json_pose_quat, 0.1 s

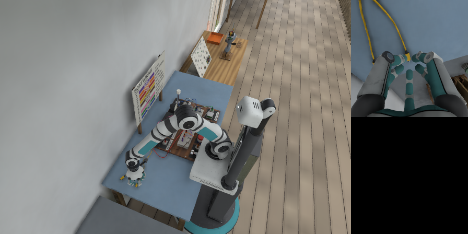R 475 319 867, -5 6 -100, -30 95 7, 29, tips 0 -22 146, 21 -7 146, 13 18 146, -13 18 146, -21 -7 147. Base. Camera 70 810 2196, 21 -62 -76, -93 -37 4
{"arm": {"position": [0.475, 0.319, 0.867], "rotation": [0.023, 0.154, -0.987, -0.032], "gripper": 0.029, "thumb": [0.000, -0.022, 0.146], "index": [0.021, -0.007, 0.146], "middle": [0.013, 0.018, 0.146], "ring": [-0.013, 0.018, 0.146], "little": [-0.021, -0.007, 0.147]}, "base": [0.000, 0.000, 0.000]}

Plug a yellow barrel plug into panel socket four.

{"arm": {"position": [0.474, 0.315, 0.866], "rotation": [0.042, 0.046, -0.997, -0.055], "gripper": 0.005, "thumb": [0.000, -0.015, 0.143], "index": [0.011, -0.004, 0.141], "middle": [0.007, 0.010, 0.140], "ring": [-0.007, 0.010, 0.140], "little": [-0.010, -0.003, 0.141]}}
